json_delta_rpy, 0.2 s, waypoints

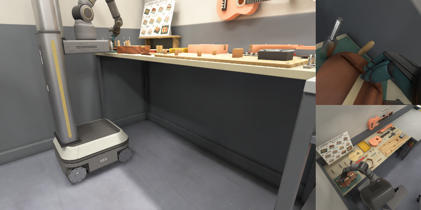R 374 271 845, -2 -1 -100, 0 100 -1, 4, tips 13 31 105, 17 47 105, 4 48 105. Base. Camera -372 -1310 877, 58 75 -32, 79 -62 -1

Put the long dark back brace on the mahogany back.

{"arm": {"position": {"x": -0.1, "y": 0.0, "z": 0.0}, "rotation": {"roll": -0.1, "pitch": -0.1, "yaw": 0.0}, "grip": 0.01, "thumb": {"thumb_x": 0.7, "thumb_y": 5.9, "thumb_z": -2.1}, "index": {"index_x": -0.2, "index_y": -4.3, "index_z": -1.5}, "middle": {"middle_x": 0.0, "middle_y": -1.6, "middle_z": -1.0}}, "base": {"forward": 0.1, "left": -0.1, "turn_left": 0.0}}
